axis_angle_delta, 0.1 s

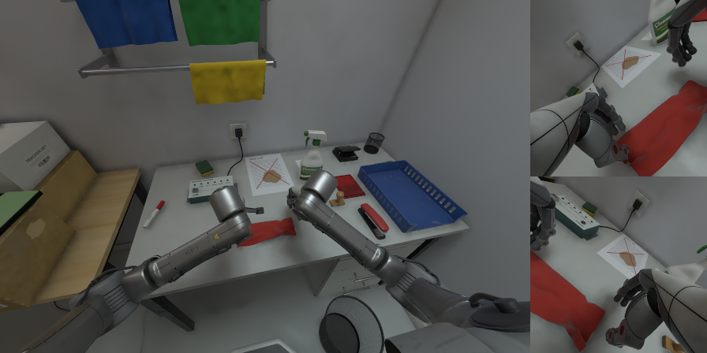R 557 -223 806, -12 -1 -99, 99 5 -12, 48, tips 13 19 135, 24 83 136, 6 84 135, -11 84 131. L 550 -9 803, -12 2 -99, -99 11 12, 25, tips 15 -30 134, 25 -70 135, 6 -72 135, -12 -71 132. Base. Head -11 43. Camera 136 -18 1411, 72 -14 -68, -20 -98 0

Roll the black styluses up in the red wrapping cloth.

right position: -0.1 -2.1 0.2; rotation: -0.29 -0.63 -0.72 1.0; gripper: 4.9; thumb: 0.0 -0.1 0.0; index: 0.0 0.0 0.0; middle: 0.0 0.0 0.0; ring: 0.0 0.0 0.0
left position: -0.3 -1.9 -0.1; rotation: -0.15 -0.79 0.60 1.5; gripper: 1.9; thumb: 0.0 -0.3 -0.1; index: -0.1 0.2 -0.1; middle: 0.0 0.1 -0.1; ring: 0.0 0.3 0.0
base: 0.0 0.0 0.0
